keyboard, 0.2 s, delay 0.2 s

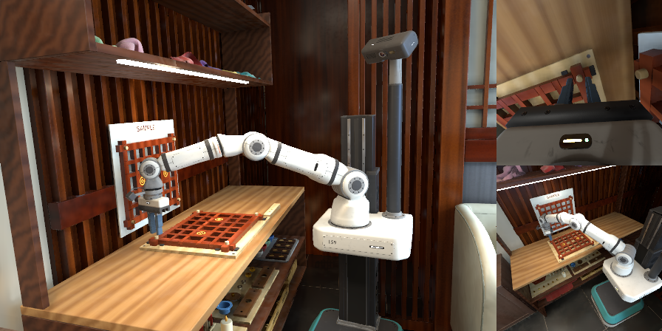R -346 407 1222, 0 100 0, -83 0 56, 23. Base. Camera 455, -1 15 99, 100 5 0

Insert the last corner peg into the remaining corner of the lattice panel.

> d42 r22 w8 z58
